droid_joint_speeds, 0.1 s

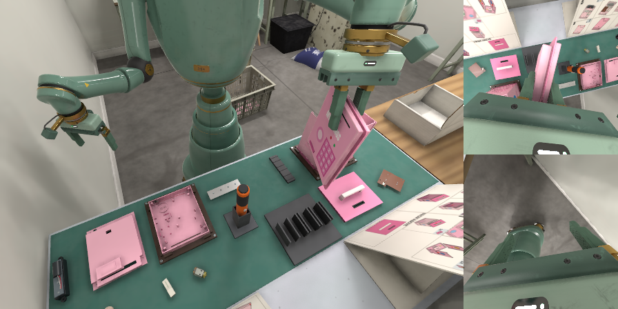R joints 28 -7 17 92 106 148 101, 463 -293 90, 0 0 -100, 0 -100 0, 110. L joints 75 57 -50 96 110 -123 83, 537 381 360, 34 6 -94, 18 -98 1, 23. Torso joints 407. Camera 860 218 637, -61 -9 -79, -15 99 1

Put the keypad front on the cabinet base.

[0.00, 0.00, -0.01, 0.01, -0.01, 0.01, 0.00, 0.00, -0.52, 0.79, 0.49, 0.60, 0.52, 0.46, -1.42, 1.00, 0.000]
